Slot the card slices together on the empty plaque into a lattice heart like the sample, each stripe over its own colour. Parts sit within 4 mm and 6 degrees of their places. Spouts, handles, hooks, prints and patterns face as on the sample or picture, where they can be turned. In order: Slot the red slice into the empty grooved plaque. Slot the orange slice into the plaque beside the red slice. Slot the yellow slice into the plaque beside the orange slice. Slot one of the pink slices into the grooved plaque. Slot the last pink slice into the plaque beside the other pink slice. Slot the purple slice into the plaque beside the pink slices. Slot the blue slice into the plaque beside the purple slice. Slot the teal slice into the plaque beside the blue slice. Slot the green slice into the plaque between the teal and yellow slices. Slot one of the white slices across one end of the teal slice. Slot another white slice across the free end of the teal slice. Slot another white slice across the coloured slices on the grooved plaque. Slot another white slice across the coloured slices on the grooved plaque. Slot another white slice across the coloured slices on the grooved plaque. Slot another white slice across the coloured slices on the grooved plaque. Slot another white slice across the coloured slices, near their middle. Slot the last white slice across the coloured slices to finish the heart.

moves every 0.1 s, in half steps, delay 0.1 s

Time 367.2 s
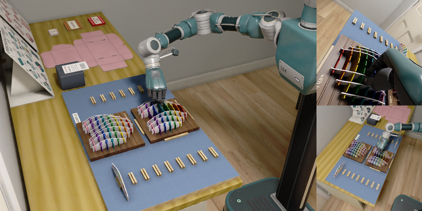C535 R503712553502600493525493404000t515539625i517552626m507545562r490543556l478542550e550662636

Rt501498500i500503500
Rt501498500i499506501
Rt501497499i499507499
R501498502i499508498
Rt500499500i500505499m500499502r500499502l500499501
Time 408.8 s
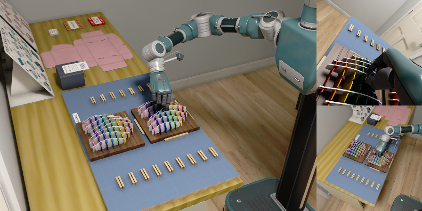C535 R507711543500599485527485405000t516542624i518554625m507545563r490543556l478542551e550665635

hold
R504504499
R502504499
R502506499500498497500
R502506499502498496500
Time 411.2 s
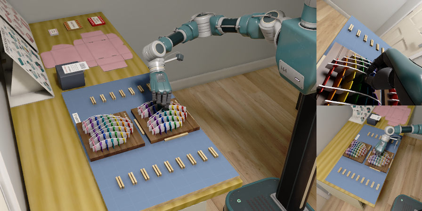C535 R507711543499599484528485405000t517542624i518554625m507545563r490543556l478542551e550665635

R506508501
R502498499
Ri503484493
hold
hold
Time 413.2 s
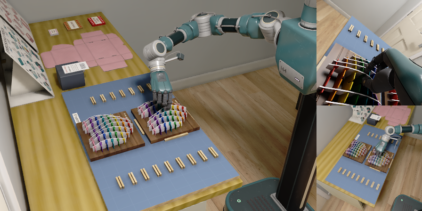C535 R507710543499599484528485405002t518535625i521559626m506544567r490542559l478541552e550665635

R504490499l500500501
R502478499
R502460499502500499500
R506450501503498497500m500500501r500500501l500499501
R523470507503498495500t499500500i498500500m500500504r500500502l501499503
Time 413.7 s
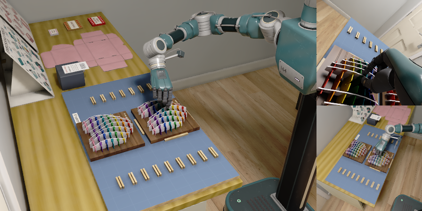C535 R508706544500599484528485405001t518535625i521558626m506544567r490541560l478541554e550664635

R540496514505498493500t498500500i497501500m500500505l501498503
R549516520505498493500i496501500m500500505r500500502l501499503
R545518518r500500502l500500502
R529514510502498499500t499500500i498500500
R513504503r500500502l500500502
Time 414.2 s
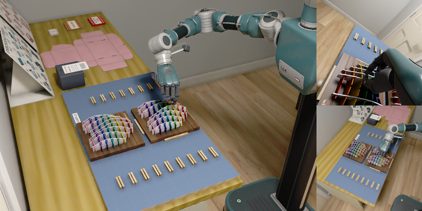C535 R516704547504599488529487405001t516535625i517559626m506544573r490541563l479539558e553662640

Rr500500502
Rm500500501
R502502499r500499501
R502508499r500499501
R503516497
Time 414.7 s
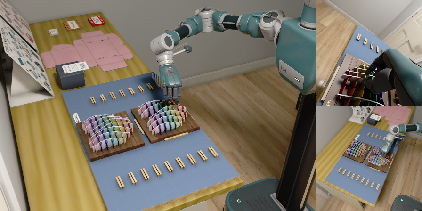C535 R518705548505599488529487405002t515535625i516559626m506544574r490541565l479539560e554661640

R503520497
R502520499t500504500i500495500
R502516499t500506500i501493500
R502512499t500506500i501493499
Rt500506500
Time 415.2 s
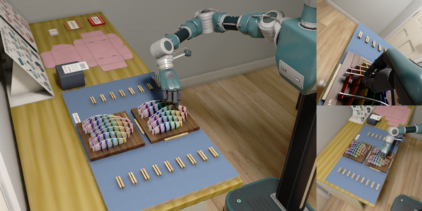C535 R517710548505599488529487405000t515538625i516555626m506544574r490540566l479539560e554663640

R502502499t501506498i501493498m500500499
Rt501512495i502487495m500500497r500500497l500501498
Rt502517492i503480492l501500497
Ri503482492m500500497r500500497l501501497
Rt502518493i503482492m500500497r500500497l501501497
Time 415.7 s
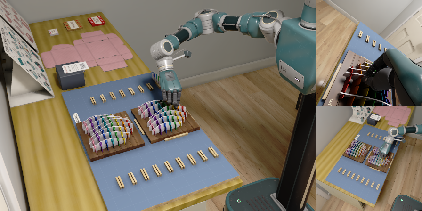C535 R517711548505599488529487405000t515540624i517552626m506544572r490540564l479539558e554663640

R504500499499500498500m500500497r500500497
R502500499m500500497r500500497l500500498
R502500499500500497500i503483493m500500497r500500497l500500498
R500502497
R502502496503500500500m500500497r500501497l500501498
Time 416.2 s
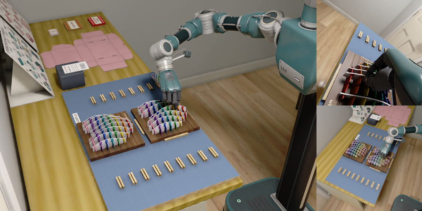C535 R517711548506599488529486405000t515540624i517551625m507544568r491540560l479540554e554664640

R503504497
R506504498503500503500t502517493i502482492m500500497l500501498
R507506499500500503500m500501498r499501499
R507506502497500503500
R503506503494500499500
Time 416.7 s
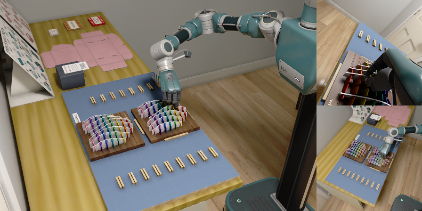C535 R518711547505599489529488405000t515540624i517551625m507544564r490541557l478541551e554664640

R501504502495500497500t503518493i503483493r500502499
R499504498
R497504497502500499500
R500504497503500500500
R502506496504500502500
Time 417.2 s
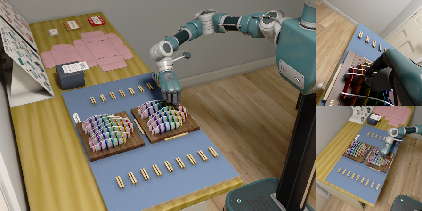C535 R518712548506599486529485406000t516540624i518551626m507545563r490543556l478541551e554664640

R503506497
R502500499500500500500
R500500497
hold
hold
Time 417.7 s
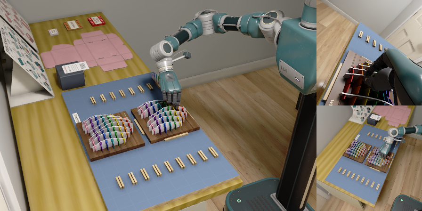C535 R517712548506599487529486405000t516540624i518551626m507545563r490543556l478541551e554664640

hold
hold
R500502497503500500500t502513495i501487494
R500500497t501505499i500495499
Rt500499500i500501500
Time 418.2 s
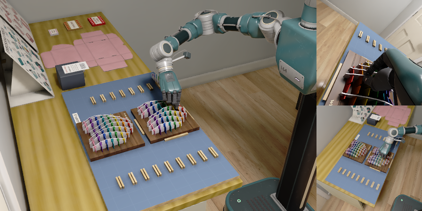C535 R517712547506599487529486405000t516540624i518551626m507545563r490543556l478541551e554664639

Rt500499500i501501500
R502498499t500498500i500502500
Rt500498500i500502500
Rt500495500i499506500m500499502r500499501l500499501
R504498499t500496500i499505500m500499505r500499502l501498503
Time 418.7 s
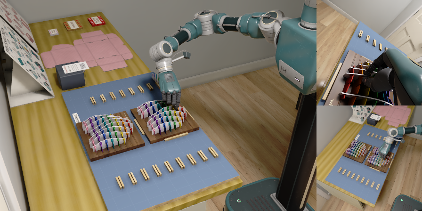C535 R517712547506599488529487405000t516538625i518554626m507545563r490543556l478541551e554664639

Rt499499500i498504500m500498507r500498506l500498505
R504498499i499501500m500498505r500499504
Ri499500500m500498504r500497504
R503496500m500500502r500499505l501500502
R503490500m500500502
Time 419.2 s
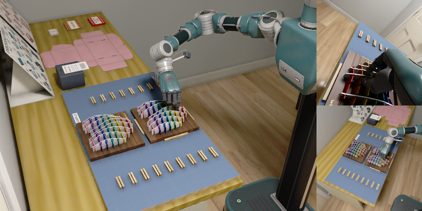C535 R517712547506599488529487405000t515535625i516559626m507542570r490541561l478539556e554664639

R503480500m500501502l501500502
R503462497l500500502
R496448495m500501502r500500501
R464454480501500502500
R430472467
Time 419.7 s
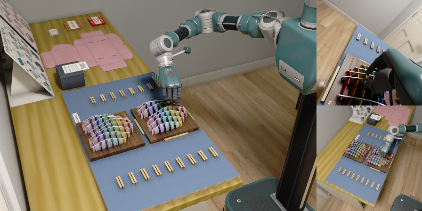C535 R517705547506599488529487405001t515535625i516559626m507543573r490540566l479539559e553662640

R426498462501500502500
R445516473
R474524487
R495520497
R503512500
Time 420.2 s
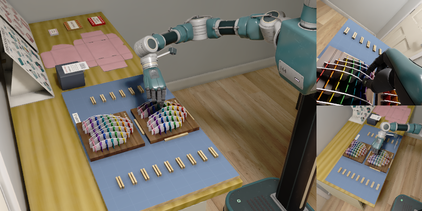C535 R502705540505599489529488405001t515535625i516559626m507543574r490540566l479539559e545666628

R503506500501500502500
hold
hold
R503508497
R504518499498500501500e503500503
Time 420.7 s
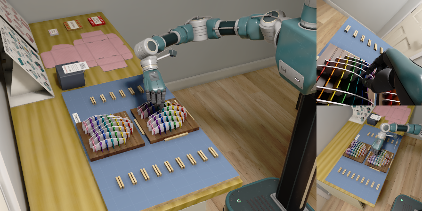C535 R502706541505599489529488405001t515535625i516559626m507543574r490540566l479539559e545667627

R503522500
R501518502t500503500i500496500
R502518499t500506500i500494500
R503512497i501493500
R503506497t500506500i501494499
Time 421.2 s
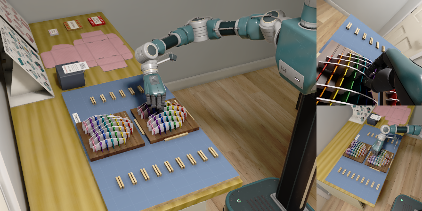C535 R502711541504599488529488405000t515538625i516556626m507543574r490540566l479539559e545668628

Rt501505498i501493498
Rt502512495i502488495m500500497r500500497l500501498
Rt502518492i503484493l501500497
Rt502519492i503485493m500500497r500500497l501501497
Rm500500497r500500497l501501498
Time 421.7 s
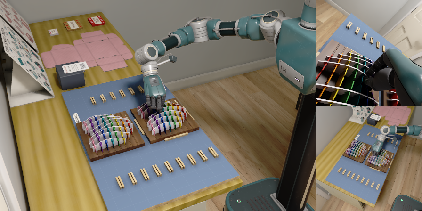C535 R502712540504599488529488405000t515539625i517550625m507543572r490540564l479540557e545668628

Rt502518493m500500497r500500497l500500498
Ri502487494m500500497r500500497l500500498
Rt503518493m500500497r500500497l500500498
hold
R500498497500500497500t503518493i503485493m500500497r500501497l500501498
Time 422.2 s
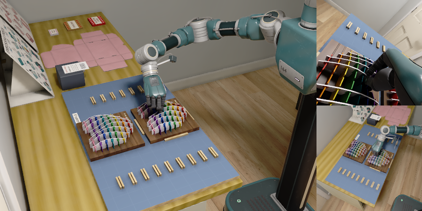C535 R502712541504599488529488405000t515540624i517552626m507543568r490540560l479540554e545668628

R501498494501500494500
R499498493503500495500
R499500493507500497500t502516494i501484493m500501498r499501499l500501499
R499502493506500498500
hold
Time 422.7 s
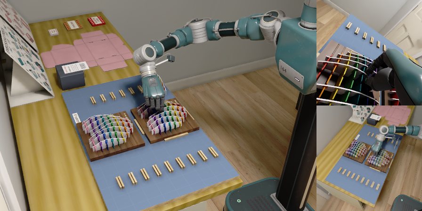C535 R502712540508599491529489405000t516541624i519552625m507544564r490541557l478541552e544668625

R502502499t502517493m500501499r500502499
R504502502498500501500
R504504502496500501500
R504504502494500499500
R504504502
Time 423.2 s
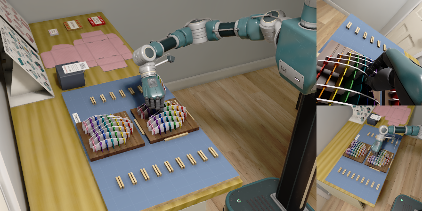C535 R502713540508599491529489405000t515541624i518552625m507545563r490543556l478542551e544668625

R503506500
R502506499
R502498499
R502500499
hold
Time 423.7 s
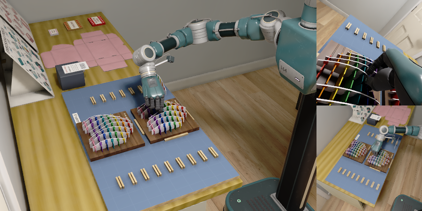C535 R502713540508599489529487405000t515542624i518552626m507545563r490543556l478542551e544669625

R502500499t504516494
hold
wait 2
R500502500499500498500
R501502504493500498500
R502500506490500500500
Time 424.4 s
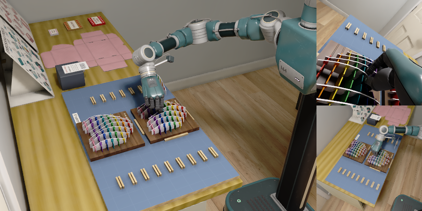C535 R501713540509599489529487405000t516541624i518552626m507545563r490543556l478542551e544669625

R505502506491500502500
R507500502498500504500
R507500497505500506500
R506502495509500505500
R505502493511500504500
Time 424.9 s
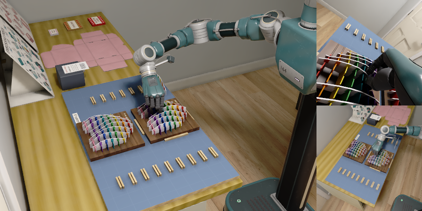C535 R502713541507599485529484406000t516542624i518553626m507545563r490543556l478542551e546669627

R502502493508500501500
R502504496502500499500
R500504500495500497500
R500506503491500495500
R503506503
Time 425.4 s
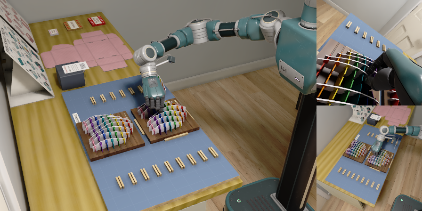C535 R501713540506599488529487405000t516542624i518553626m507545563r490543556l478542551e545669626

R502500499501500502500
R502500499501500502500
hold
hold
hold
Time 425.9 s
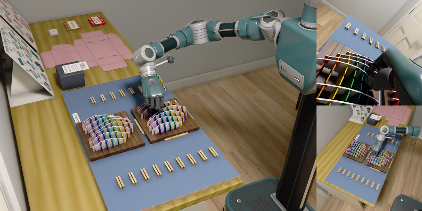C535 R501713540507599486529484405000t516542624i518553626m507545563r490543556l478542551e545670626

hold
R501502502497500500500t503513495i501486494
R500500503t501505498i500495498
R501500502499500498500t500499500i501500500
R500500500i501501500
R502498499t501498500i501501500
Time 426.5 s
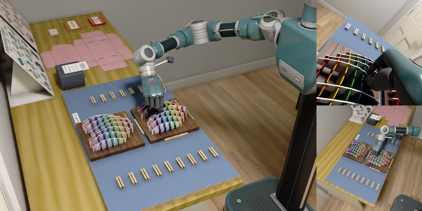C535 R501713541508598485529483406000t515541624i517554626m507545563r490543556l478542551e545670626

Rt500497500i500502499
Rt500496500i500503499
hold
R504498499m500500501
Rt500499500i499501500m500499505r500499502l500500503
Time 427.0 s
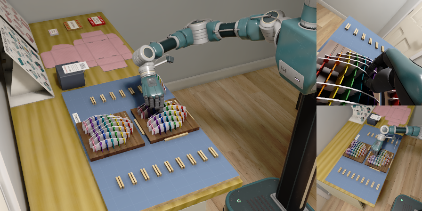C535 R501713541508598485529483406000t516537624i518558625m507545563r490543556l478542551e545670626

R504498499m500499506r500497503
R503496497m500500502r500497503
R502484499m500500502r500498503
R502470499m500500502l500499501
R503452500t499499500r500500502l501498503
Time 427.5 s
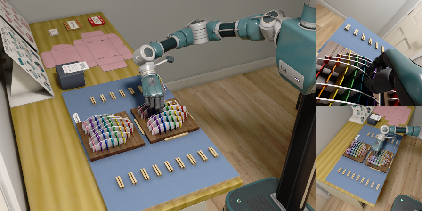C535 R501712541508598485529483406000t516536624i517558625m507545567r490540559l478542554e545669627

R507444502i499500500m500500502r500500502l501498503
R533460512503500503500m500500502r500500502
R557484523504500505500r500500502l500500502
R558502525m499500502r500500502l500500502
R539508517501500502500m499500502r500500502
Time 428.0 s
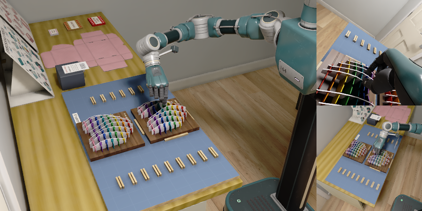C535 R507703543506599486529485405001t515535624i516559625m507544571r490540563l479540557e548665632

R521508506r500500502
Rm500500502l500499501
Rr500501501
hold
R502500499
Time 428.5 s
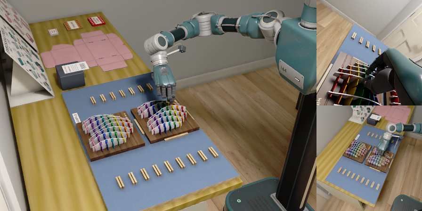C535 R512704546506599487529486405001t515535624i516559625m506544574r490540565l478539560e551665636

R502508496501500502500
R501518494503500503500
R502522496
R503520497t500501500i500499500
R504516499t500503501i500497501e501498502
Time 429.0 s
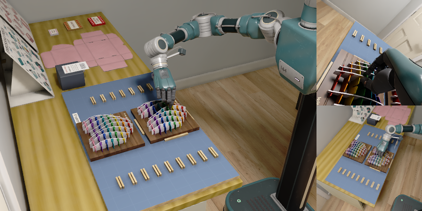C535 R512708545505599488529487405001t515535624i516559625m506544574r490540566l478539560e551666636

R503512497
R502506499t500504500i501495500
Rt500506499i501494499
Rt500504499m500499500
Rt501509496i502490496m500499498r500500498l501501498
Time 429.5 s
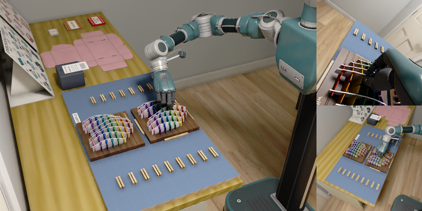C535 R512710545505599488529487405000t515540624i516554626m506544574r490540566l478539560e551666636

Rt502515494i503484493m500500497r500500497
Rt502517493i503483492m500500497l501501497
Rt502516494i502484493m500500497r500500497
Rm500500497r500500497l500500498
R502500499m500500497l500500498
Rm500500497r500500497l500500498
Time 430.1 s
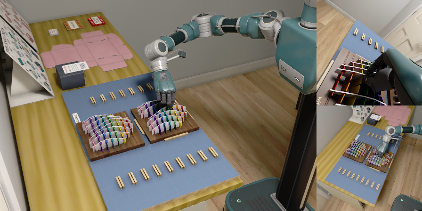C535 R512710545505599488529487405000t515541624i517552625m506544569r490540562l479540556e551666636

R503502497503500503500
Rm500500497r500501497l500501498
R504502499503500503500
R506504501500500503500m500500497l500501498
R505504503494500502500m500501498r499501498l500501498
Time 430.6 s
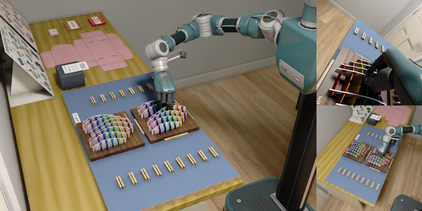C535 R512710545503599489529489405000t515541624i517552625m506544565r490541558l478541553e551666636

R504504505490500500500
R504506505490500498500
R503506503493500498500
R501506502499500498500
R502506499504500499500
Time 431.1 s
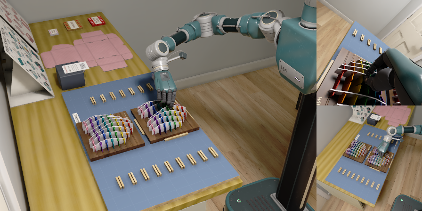C535 R512711546503598482529482406000t514542624i517553625m506545563r490542556l478542551e553666638

R502506496508500501500
R502500499500500500500
hold
hold
hold
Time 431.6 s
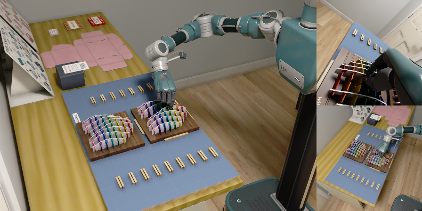C535 R512711545504598483529483406000t515541624i517553625m506545563r490542556l478542551e553666637

hold
hold
R503500500
R504500499501500504500
R506498498502498506500
R509500498501498507500
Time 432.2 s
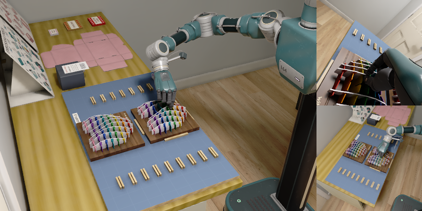C535 R512711545502599483529483406000t515541624i517553625m506545563r490542556l478542551e553666637

R510500500501500507500
R507500502498500504500t504515494r500501500
R505502503493500501500
R503502503492500496500
R503504503493500495500
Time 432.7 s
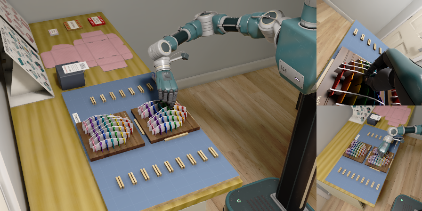C535 R513711546499598480530482406000t515541624i517553625m506545563r490542556l478542551e554665639

R500504500
R502504499504500499500
R502504496508500501500
R503504495508500504500
R503506497
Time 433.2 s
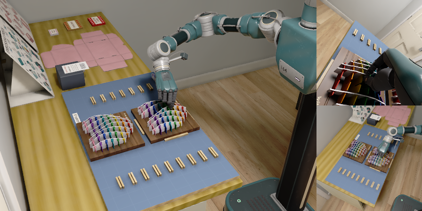C535 R512711545500598482530483406000t515542624i517553625m506545563r490543556l478542551e554666639

R503500497500500500500
hold
hold
hold
hold
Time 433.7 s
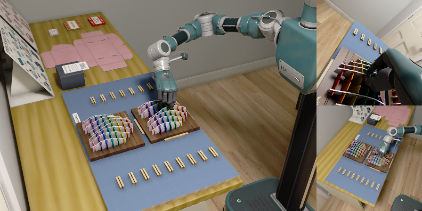C535 R512711545500598482530483406000t515541624i517553625m506545563r490543556l478542551e554666638

hold
R505502496503500500500t502509497i501490496
Rt500502500i500498500
R503500497t500499500i500501500
Rt500499500i500502500
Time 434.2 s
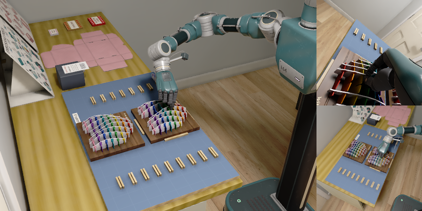C535 R513711545500599483530484406000t515540624i516553626m506545563r490543556l478542551e553666638

R502498499t501498499i500502499
Rt501498500i500503500
Rt501498500i500503500
R503496497m500500501r500500501l500500501
Rt500498500m500500502r500500503l501498503
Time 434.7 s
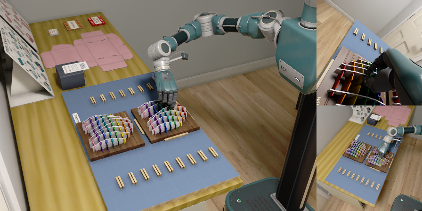C535 R513711545500599483530484406000t515537624i517557625m506545563r490543556l478542551e553666638

Ri499501500m500499507r500499503l500499503
Ri499501500m500499505r500498507l501498505
R502496499t500499500m500500503l500500503
R502486499i500501500m500499504r500500504l500500503
R502472499r500500502l500500502
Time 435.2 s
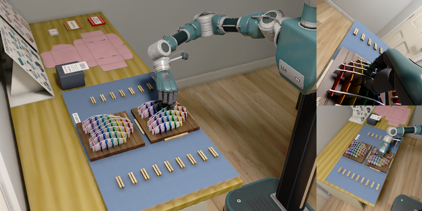C535 R512710545500599483530484406000t515536624i516558625m506544569r490540564l478540557e553666638

R506460501r500500502
R510458502503500497500m500500502
R517476505506500495500m500501502l501500501
R523498507508500494500
R523514507508500494500
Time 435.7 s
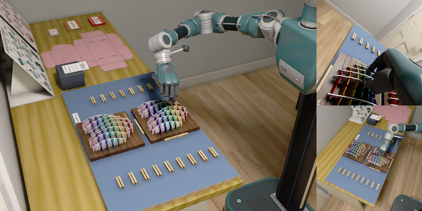C535 R515703546502599486530486406001t515535624i516559625m506543574r490540566l479540559e553663639

R518518506506500495500l500499501
R511512504
R506504501
hold
hold
R502510499497500500500
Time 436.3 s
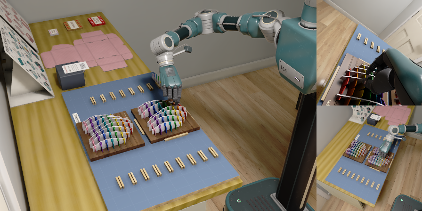C535 R517706547505599489529489405001t515535624i516559625m506544574r490540566l478539560e554663639

R503522500
R503526500
R503522500t500501500i500498500
R502518499t499503500i500496500
R502512499i500496500
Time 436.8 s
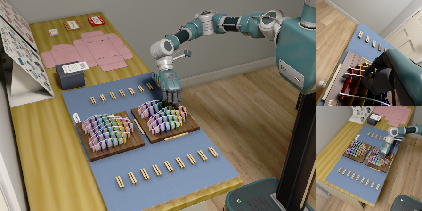C535 R517711548505599488529487405000t515536624i516558625m506544574r490540566l478539560e554665639

R502506499t500503500i501495500
Rt500503500i500495500
Rt500503501
Rt500499500i500498499
Rt501506498i501492497m500500499r500500499l501500499
